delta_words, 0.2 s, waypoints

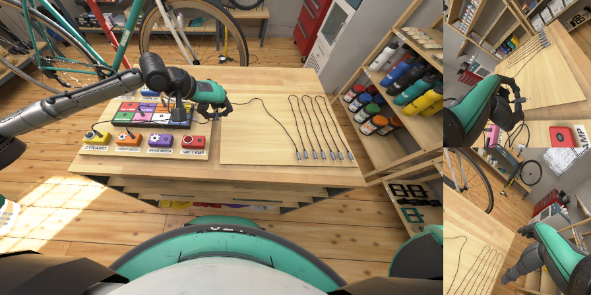R 327 41 436, 0 100 0, 5 0 100, 96, tips 15 -12 123, 21 106 124, 4 106 125, -13 107 122, -28 104 102. L -16 358 335, 9 98 16, -94 14 -31, 0, tips 18 -35 106, 24 -55 108, 6 -45 62, -10 -43 56, -22 -42 51. Base. Head 3 53. Camera 471, 0 86 51, 100 1 0

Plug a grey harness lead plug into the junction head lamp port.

R right 0 L left 49 up 11 away 19 tipaway 5 cw 4 tipleft 2t502486492i498511492m500500501r500500500l500500500 B500500500
